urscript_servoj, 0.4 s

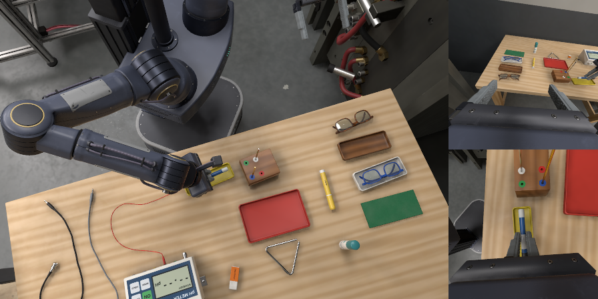R joints -57 -45 -81 126 -53 56 -46, 284 -380 54, 26 26 -93, 71 -70 0, 12. L joints -5 3 0 126 70 27 70, 446 76 241, 56 -68 -47, -76 -64 2, 110. Torso joints 453. Camera 396 -542 1022, -10 25 -96, 93 36 0
servoj([-1.0014, -0.7808, -1.4169, 2.2035, -0.9166, 0.9731, -0.8048]) # right
rq_move(227) # right
servoj([-0.0897, 0.0511, -0.0023, 2.1929, 1.2268, 0.4715, 1.2286]) # left
rq_move(0) # left
set_torso([0.453])

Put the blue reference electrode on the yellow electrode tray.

servoj([-1.0307, -0.7915, -1.4613, 2.2145, -0.9534, 0.9422, -0.7829]) # right
rq_move(235) # right
servoj([-0.0881, 0.0540, -0.0029, 2.1945, 1.2340, 0.4722, 1.2194]) # left
set_torso([0.454])
